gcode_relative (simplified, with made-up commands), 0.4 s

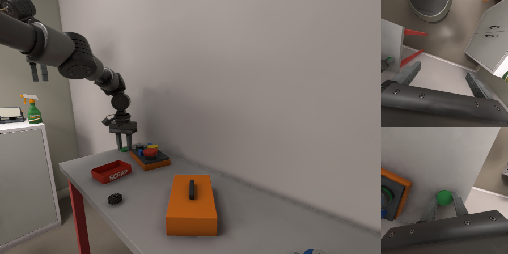R 641 -70 13, -1 0 -100, -37 93 0, 37. L 478 290 316, 0 0 -100, 0 100 0, 110. Base. Camera 169 -759 289, 80 56 -22, 57 -82 1

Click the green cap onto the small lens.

T1 G91 G1 X0.1 Y-3.8 Z18.7 A0.0 B0.0 C0.0 S30.6
